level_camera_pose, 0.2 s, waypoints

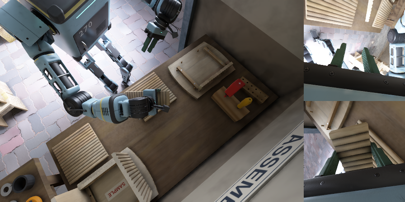R -9 714 268, 36 81 47, 3 50 -87, 71. L -63 632 500, -53 70 -48, -53 -71 -46, 38. Base. Camera 880, -6 94 33, 100 6 0
R498679317536581547503550413071 L484658375447570452447429454038 B500500500

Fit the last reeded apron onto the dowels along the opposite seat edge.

R494675322543576548477561424061 L484658375447570453446429454038 B501500500
